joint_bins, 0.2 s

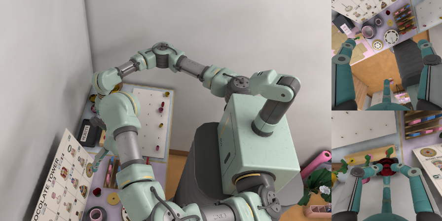R joints 81 41 -89 82 116 -102 28, 567 -272 212, 0 0 -100, 71 70 0, 22, tips 0 -19 147, 16 10 147, -17 10 146. L joints 123 26 -94 96 -100 120 -60, 446 99 519, 0 0 -100, 0 -100 0, 142, tips 0 82 147, 71 -41 147, -71 -41 147. Torso joints 498. Base. Camera 381 515 1291, -6 -62 -78, -99 -4 11

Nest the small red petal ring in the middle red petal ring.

128 128 128 128 128 128 128 13 128 128 128 129 128 128 127 129 128 128 128 128 128 128 128 128 255 128 128 128 128 128 128 128 128 128 128 128 128 128
